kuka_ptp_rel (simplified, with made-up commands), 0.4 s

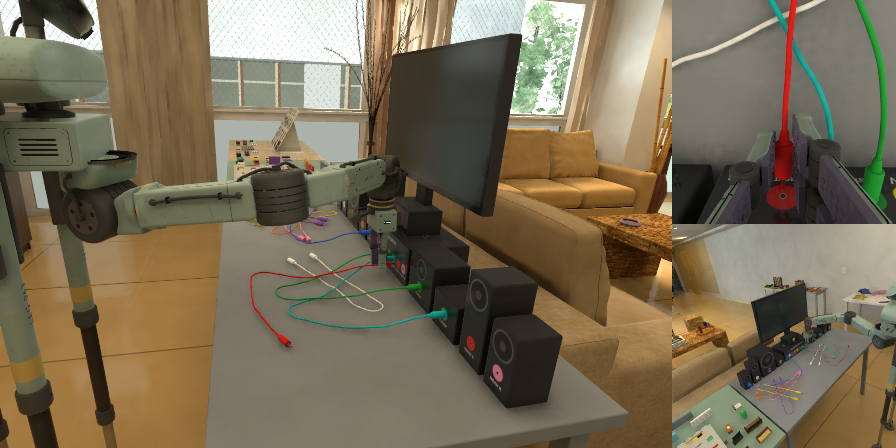R joints 30 99 -93 77 97 -87 46, 838 87 57, 6 0 -100, -1 100 0, 12. Torso joints 585. Base. Camera 477 -856 487, 23 92 -32, 97 -23 4

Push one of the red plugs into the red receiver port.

PTP_REL {A1 -2.33, A2 -0.60, A3 0.00, A4 -5.00, A5 -0.44, A6 -0.57, A7 -2.63}
GRIP(0.4)
